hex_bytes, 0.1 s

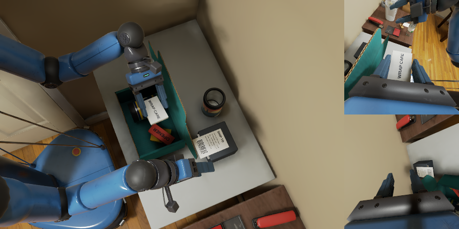R 94 991 155, 75 64 17, -62 77 -14, 44. L -49 974 338, 28 60 -75, -88 -15 -45, 58. Base. Camera 1301, 0 95 31, 100 0 0

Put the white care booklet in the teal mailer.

80080080080080080088972E7F68CE8127CD8846C2800800800
